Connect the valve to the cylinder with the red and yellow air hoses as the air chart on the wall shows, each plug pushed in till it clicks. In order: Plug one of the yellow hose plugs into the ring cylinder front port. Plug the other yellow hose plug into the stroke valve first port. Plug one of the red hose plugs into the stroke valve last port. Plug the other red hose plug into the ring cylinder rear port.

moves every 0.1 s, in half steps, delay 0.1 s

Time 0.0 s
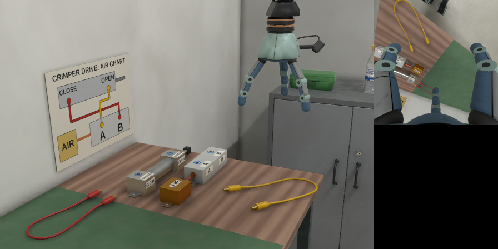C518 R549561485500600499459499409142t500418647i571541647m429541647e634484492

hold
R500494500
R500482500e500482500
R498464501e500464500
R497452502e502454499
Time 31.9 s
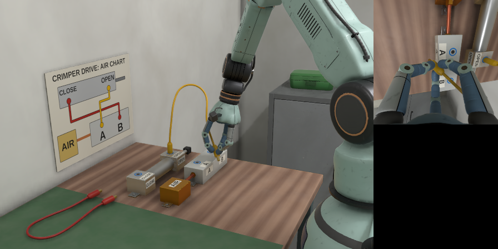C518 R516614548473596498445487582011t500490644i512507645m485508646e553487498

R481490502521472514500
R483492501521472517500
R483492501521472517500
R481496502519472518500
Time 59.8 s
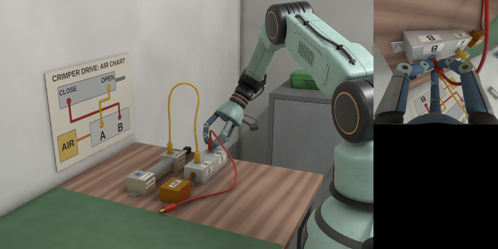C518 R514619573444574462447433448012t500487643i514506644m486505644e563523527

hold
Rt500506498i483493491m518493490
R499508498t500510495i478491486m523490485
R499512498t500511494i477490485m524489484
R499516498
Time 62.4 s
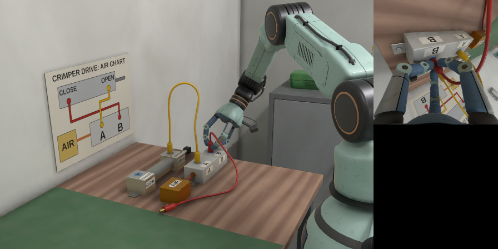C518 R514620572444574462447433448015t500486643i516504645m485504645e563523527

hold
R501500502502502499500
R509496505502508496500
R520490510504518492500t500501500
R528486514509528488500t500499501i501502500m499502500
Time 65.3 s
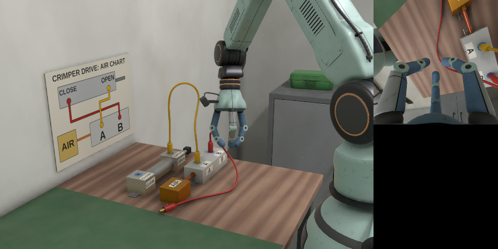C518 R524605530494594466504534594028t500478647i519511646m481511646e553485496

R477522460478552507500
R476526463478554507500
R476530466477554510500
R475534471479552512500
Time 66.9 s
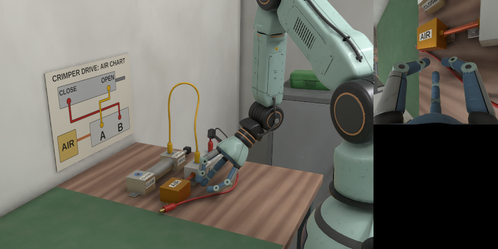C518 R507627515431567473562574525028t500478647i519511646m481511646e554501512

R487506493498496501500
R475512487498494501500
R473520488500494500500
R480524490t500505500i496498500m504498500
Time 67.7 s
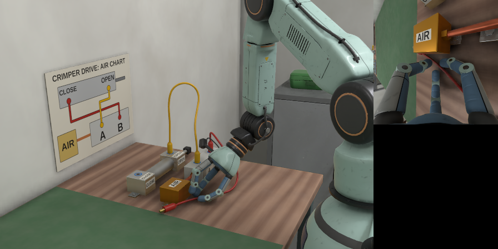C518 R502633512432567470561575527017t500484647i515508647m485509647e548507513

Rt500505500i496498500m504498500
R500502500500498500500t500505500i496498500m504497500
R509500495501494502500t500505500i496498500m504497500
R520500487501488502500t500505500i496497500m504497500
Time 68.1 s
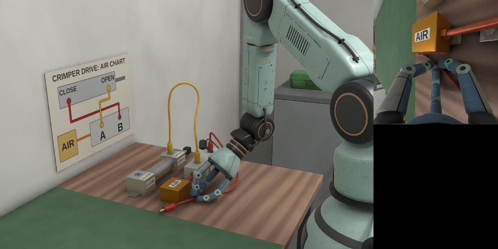C518 R502634512432567469560575529006t500490647i511506647m490506647e548507514

R533498480498480501500t500505500i495497500m505498500
R540498477498474501500t500505500i495497500m505498500
R545498473498472501500t500506499i494497499m506497499
R548500470498470501500t500506499i493496499m507496499
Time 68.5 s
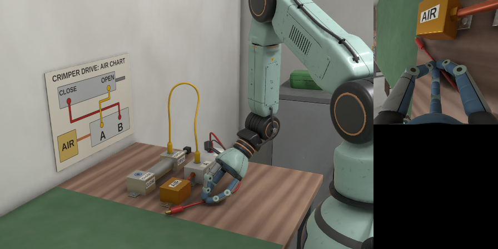C518 R511633506438566457553575538001t500494648i508505648m492504648e552508516

R542500473498472501500i492495498m508496498
R533500480500478500500t500497498i500500497m500500497
R519500488499488498500t500485498i512507496m488507496
R505498496t500485499i514509495m486509495
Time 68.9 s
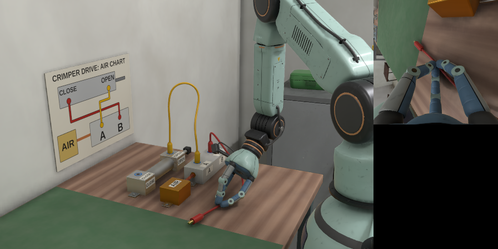C518 R518633502445565448547576546005t500490647i510505647m490505647e554508517

R500492500t500488500
R500486500i505503501m495503501
R496480498500498500500i500500502m500500502
R488478497500494500500
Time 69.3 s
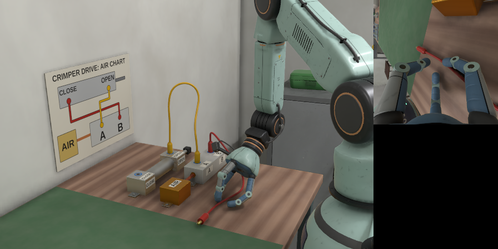C518 R518631502446565447546576546030t500478647i521512646m479512646e554505515

R476482496498488501500
R464488493498482501500
R454494490498478501500
R450498488498476501500
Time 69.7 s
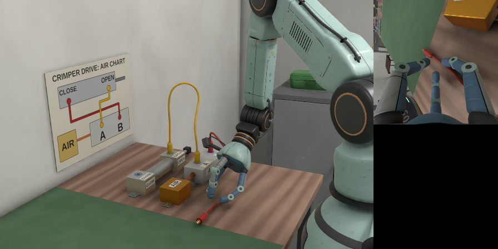C518 R511628500453564440540576551028t500478647i519511647m481511646e548505512

R457500487498478501500
R467500490500482503500
R482500496
R494500499500498500500
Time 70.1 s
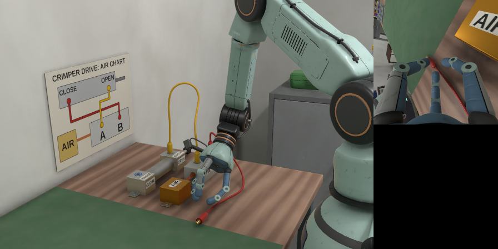C518 R504628497460564434532577555028t500478647i519511647m481511646e542507510

hold
hold
hold
R502500496
R504502492
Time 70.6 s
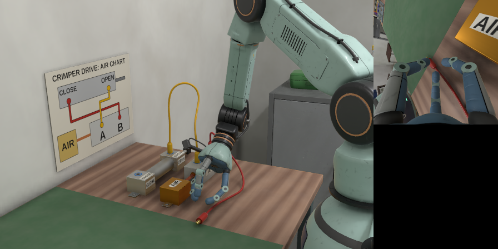C518 R504628497460564434532577555028t500478647i519511647m481511646e542507510

R504502489500498500500
R503502490
R503502490
R504504489500498500500
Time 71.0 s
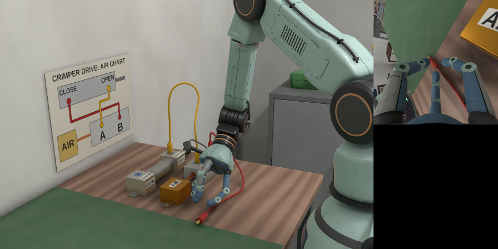C518 R505628495461564434532577555028t500478647i519511647m481511646e542507510

R504502489
R504502489
R503502490
R503504490500498500500
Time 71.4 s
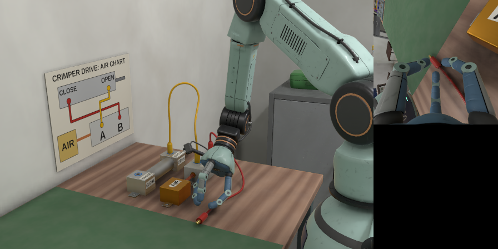C518 R505629492461564433531577556028t500478647i519511647m481511646e541507509

R503504490
R501504489
R499504488
R497506490
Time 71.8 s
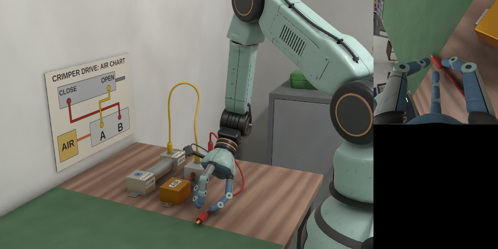C518 R506629490462564433531577556028t500478647i519511647m481511646e540507509

R497506492
R497506492
R495506491
R495506491
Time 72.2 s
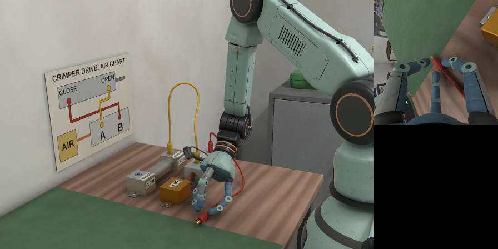C518 R505631488462564433531577556028t500478647i519511647m481511646e539508509

R497506492
R498506494
R499506493
R501508494
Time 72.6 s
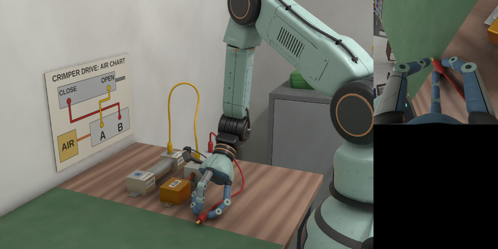C518 R504632487462564433531577556028t500478647i519511647m481511646e538509508

R502506496
R502506496
R502504496
R501504494
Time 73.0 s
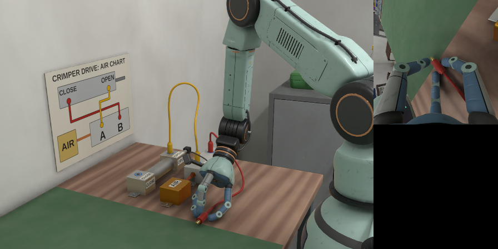C518 R505634486462564433531577556028t500478647i519511647m481511646e538510509

R499504496
R501506494
R500500500
Rm499502501
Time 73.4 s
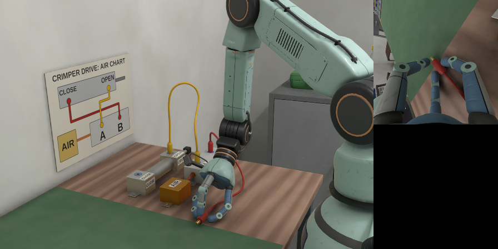C518 R505634485462564433531577556027t500478647i519510646m482510646e537510509

hold
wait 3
R498502501t500503499i499500500m501500500
R498504501t500506498i494497498m506497498
R500506500t500509497i491495496m510495496
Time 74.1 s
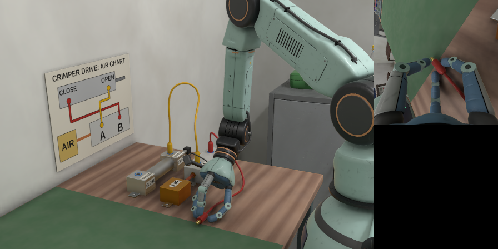C518 R505634485462564433531577556023t500481646i517509646m482509646e537510509

R500506500t500508496i490495495m511495495
R500504500t500497502i501502502m499502502
R500504500t500500502i503504502m497504502
R500504500t500498501i499502500m501502500
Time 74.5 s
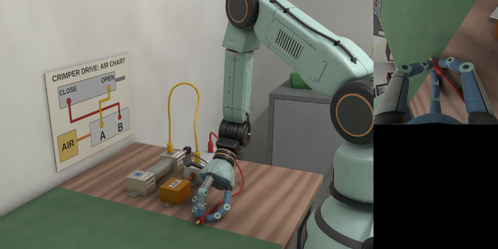C518 R505635486462564433531577556017t500484646i515506645m485506645e537511509

R500506500t500504498i495499498m506499498
Rt500506496i491498496m509498496
R499506498
Rt500506498i491499497m509499497
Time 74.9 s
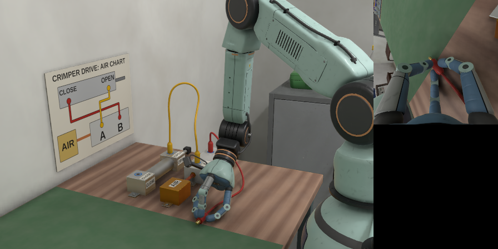C518 R505635486462564433531577556013t500486645i514505644m486504644e537511509

Rt500505498
R500498500
R500492497
R500484497
R500480500t500502499i491498496m510497495
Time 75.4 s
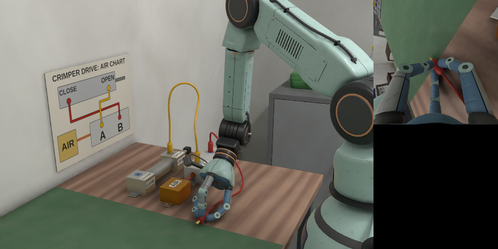C518 R505633485462564433531577556012t500488644i514506645m486506645e538509509

Ri490497496
R500496500t500501500
Rm510498496
hold
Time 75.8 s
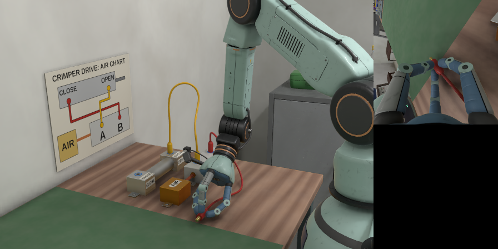C518 R505632485462564433531577556012t500488644i514506645m486505645e538508508

R498500501502500499500i490498495
R495494504508500497500
R489486506517500492500
R485478509525500486500m511498495
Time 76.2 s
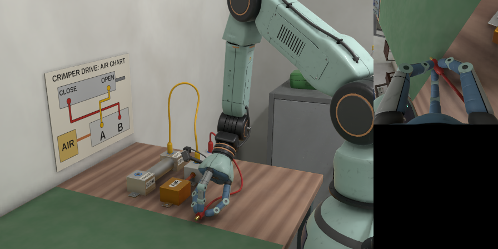C518 R504630486464569437533572561012t500488644i514506645m486506645e538504505

R481472515529500482500
R476468518532500483500
R476468521534500481500
R477468523533500480500
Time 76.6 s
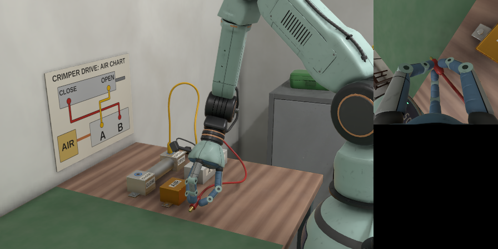C518 R499624490474586456542551575012t500488644i514506645m486506645e537491491

R475466527531500481500t500501500
R473464531534498481500i489499496
R474466532534500481500
R471466535534500481500
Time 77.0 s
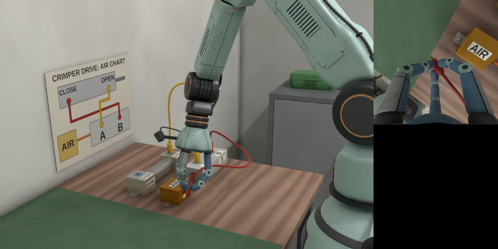C518 R494617497487597478547525585012t500488645i514507645m486506645e538484480

R470466536533500480500i489497495m512498495
R468468540534500481500
R466472544534500481500
R461474548534500481500
